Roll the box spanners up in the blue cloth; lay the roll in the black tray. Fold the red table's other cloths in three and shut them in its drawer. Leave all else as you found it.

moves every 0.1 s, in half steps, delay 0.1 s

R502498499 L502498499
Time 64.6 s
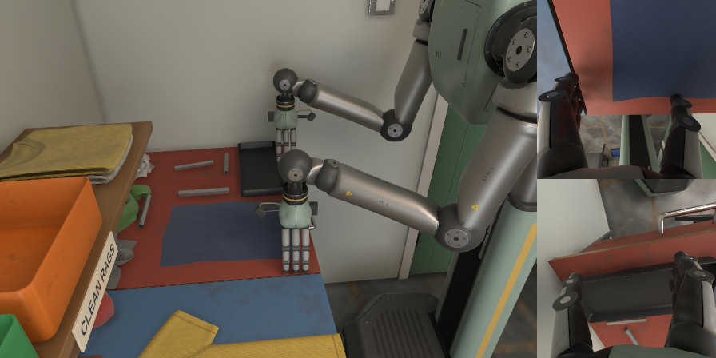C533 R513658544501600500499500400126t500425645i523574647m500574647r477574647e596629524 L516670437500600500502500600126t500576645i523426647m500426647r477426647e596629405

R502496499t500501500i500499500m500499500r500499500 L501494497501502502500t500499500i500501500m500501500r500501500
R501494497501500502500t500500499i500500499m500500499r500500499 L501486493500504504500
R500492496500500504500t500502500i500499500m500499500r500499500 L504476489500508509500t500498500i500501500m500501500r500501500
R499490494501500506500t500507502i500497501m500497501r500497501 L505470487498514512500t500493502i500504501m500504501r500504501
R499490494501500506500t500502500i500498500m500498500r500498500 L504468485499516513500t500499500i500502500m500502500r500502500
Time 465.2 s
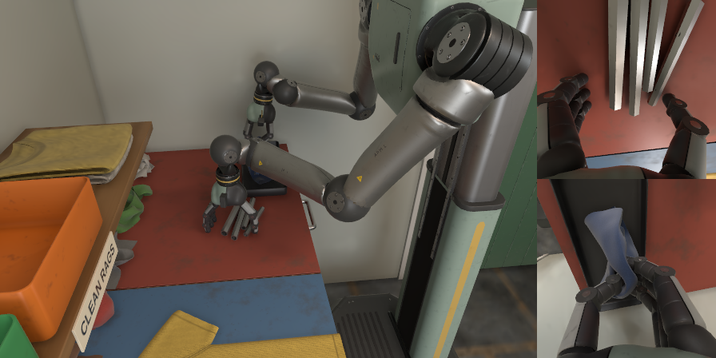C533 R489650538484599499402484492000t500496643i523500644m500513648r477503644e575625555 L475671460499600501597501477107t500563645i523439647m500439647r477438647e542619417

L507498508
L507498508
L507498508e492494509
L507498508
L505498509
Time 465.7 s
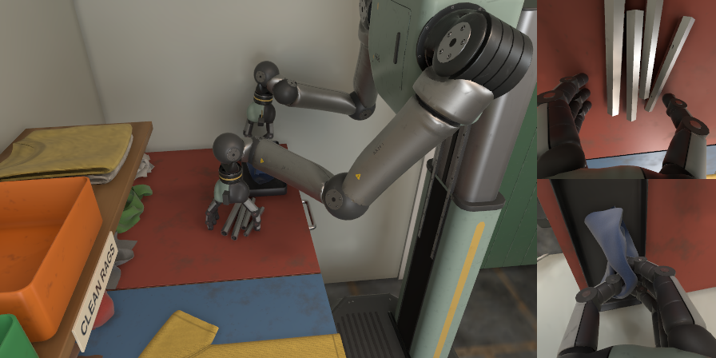C533 R489650538484599499402484492000t500496643i523500644m500513648r477503644e575625555 L476671462499600501597501477107t500563645i523439647m500439647r477438647e541618418

L508498510
L508498510
L508498510
L505498509
L505498509
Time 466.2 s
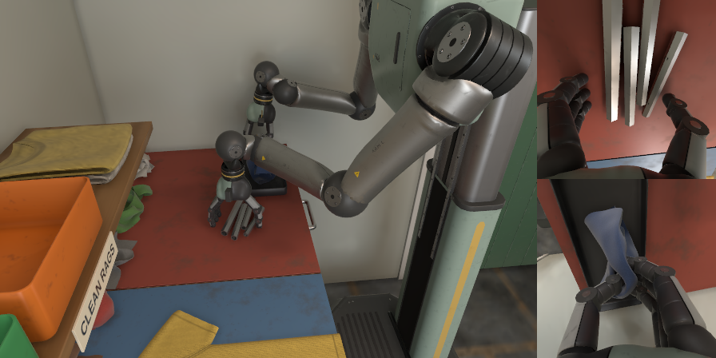C533 R489650538484599499402484492000t500496643i523500644m500513648r477503644e575625555 L477671465499600501597501477107t500563645i523439647m500439647r477438647e541618420

L507498508
L507498508
L507498508
L507498508
L507498508
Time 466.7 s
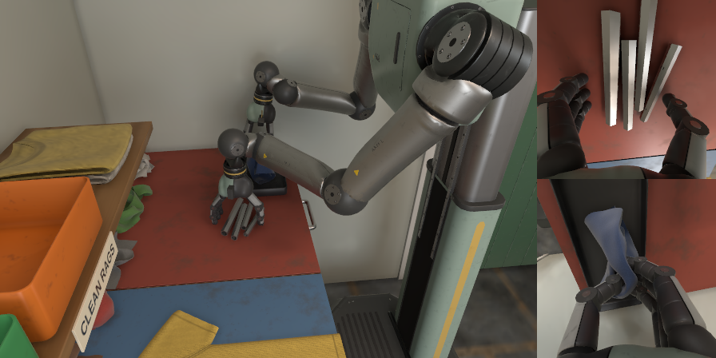C533 R489650538484599499402484492000t500496643i523500644m500513648r477503644e575625555 L478671468500600501597501477107t500563645i523439647m500439647r477438647e541618421

L507498508
L504498507
L503498503
hold
hold
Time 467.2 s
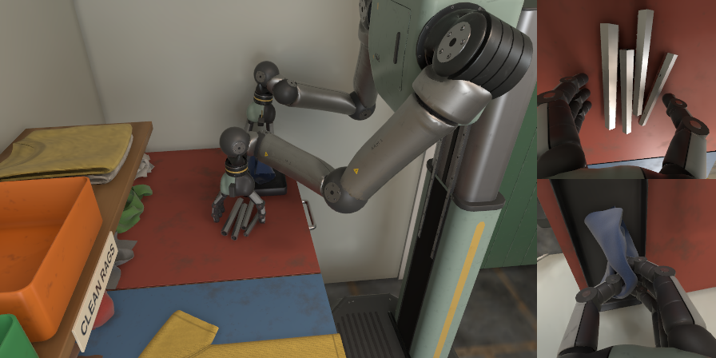C533 R489650538484599499402484492000t500496643i523500644m500513648r477503644e575625555 L479671470500600501597501477107t500563645i523439647m500439647r477438647e542617423

Lt500498500m500501500
Lt500497500i500503500m500503500r500503500
Lt500496501i500501500m500501500r500501500
L504498499498498501500t500493501i500503500m500502500r500502500
Lt500498500m500502500
Lt500498500i500504500m500505500r500504500
Lt500499500i500504500
Lt500498500i500504500m500505500r500504500
L504498499502498499500i500504500r500504500
